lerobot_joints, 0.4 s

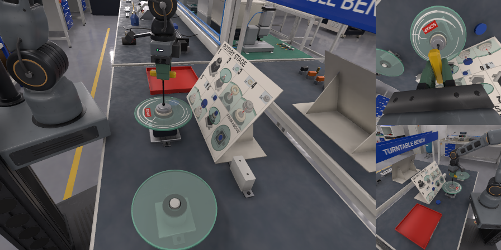R joints 31 0 121 0 58 -169, 354 -178 242, 0 -1 -100, 67 74 0, 17. Torso joints 557. Base. Camera 51 -678 511, 50 60 -63, 80 -60 6
{"j1.pos": 31.0, "j2.pos": 0.0, "j3.pos": 121.3, "j4.pos": -0.4, "j5.pos": 58.5, "j6.pos": -168.6, "grip.pos": 18, "t1.pos": 557.1, "forward.pos": 0.0, "left.pos": 0.0, "turn_left.pos": 0.0}

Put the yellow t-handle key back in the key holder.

{"j1.pos": 31.1, "j2.pos": -0.9, "j3.pos": 120.7, "j4.pos": -0.5, "j5.pos": 59.6, "j6.pos": -142.5, "grip.pos": 0, "t1.pos": 557.1, "forward.pos": 0.0, "left.pos": 0.0, "turn_left.pos": 0.0}
